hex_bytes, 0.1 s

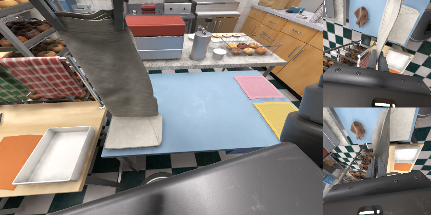R -115 86 363, -29 93 24, 9 27 -96, 6. L -269 85 349, 2 96 27, 10 27 -96, 7. Base. Head -14 52. Camera 1422, 0 78 62, 100 0 0

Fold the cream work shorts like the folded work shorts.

80E7937C67FF7FA7EBF218277A27BF8047F77F0EEB800800800800800
